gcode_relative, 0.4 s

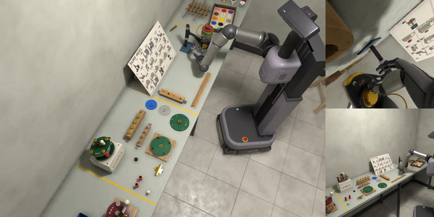R 462 -333 98, -50 -87 0, 86 -50 -8, 37, tips 16 16 105, 20 65 105, 6 66 105, -8 34 55. Base. Camera 829 961 1515, -4 -50 -87, -100 8 0

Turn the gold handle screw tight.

G91 G1 X-1.2 Y1.6 Z16.0 A0.0 B0.0 C0.0 S36.8
M100 (thumb) 7.6 -7.3 1.6
